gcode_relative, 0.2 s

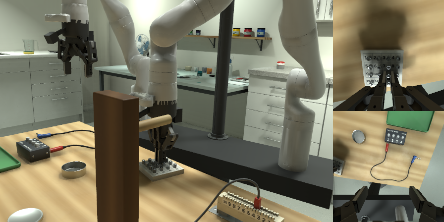R 495 -224 230, 0 0 -100, 0 -100 0, 85. L 481 74 42, 1 0 -100, -41 -91 0, 8. Camera 1087 494 347, -81 -54 -25, -56 83 3

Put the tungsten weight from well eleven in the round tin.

T2 G91 G1 X0.0 Y0.0 Z2.5 A0.0 B0.0 C0.0 S0.0
